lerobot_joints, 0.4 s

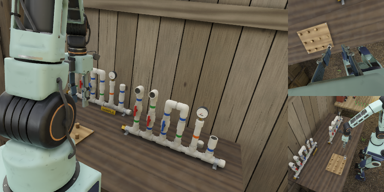R joints -13 8 22 123 -6 50 38, 342 195 241, 2 -3 -100, 1 -100 3, 46. Torso joints 394. Base. Camera -177 -302 564, 85 36 -37, 43 -89 12
{"j1.pos": -12.8, "j2.pos": 7.9, "j3.pos": 21.9, "j4.pos": 123.2, "j5.pos": -6.1, "j6.pos": 49.8, "j7.pos": 38.0, "grip.pos": 33, "t1.pos": 394.5, "forward.pos": 0.0, "left.pos": 0.0, "turn_left.pos": 0.0}

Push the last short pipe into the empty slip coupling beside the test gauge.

{"j1.pos": -20.9, "j2.pos": 18.7, "j3.pos": 22.2, "j4.pos": 125.5, "j5.pos": -12.2, "j6.pos": 38.7, "j7.pos": 51.4, "grip.pos": 33, "t1.pos": 394.5, "forward.pos": 0.0, "left.pos": 0.0, "turn_left.pos": 0.0}
